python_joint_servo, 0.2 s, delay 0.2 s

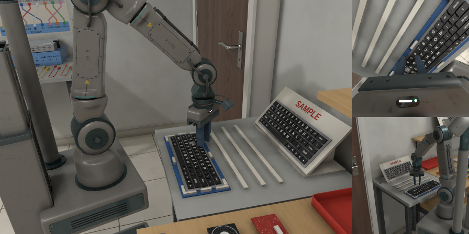R joints -1 4 -21 132 2 45 42, 375 -113 47, 0 0 -100, -89 -45 0, 26. Torso joints 346. Base. Camera -25 -799 518, 37 82 -44, 90 -43 -5
arm.servo_j([-0.011, 0.068, -0.362, 2.300, 0.027, 0.778, 0.734])
arm.gripper.move(0.026)
torso.move(0.346)
base.move(0.000, 0.000, 0.000)

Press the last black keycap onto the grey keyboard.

arm.servo_j([-0.057, 0.194, -0.214, 2.124, 0.056, 0.832, 0.204])
